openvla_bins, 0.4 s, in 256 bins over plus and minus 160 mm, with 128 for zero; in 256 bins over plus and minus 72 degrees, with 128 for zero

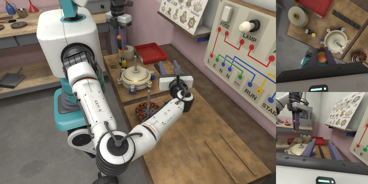R 138 -129 793, -7 -62 78, 100 -7 3, 55. L -91 -250 933, 3 74 67, 81 37 -44, 29. Base. Camera 649, -2 -74 -67

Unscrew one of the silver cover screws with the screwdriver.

128 128 128 128 128 128 109 127 127 129 130 189 183 0 128 128 128
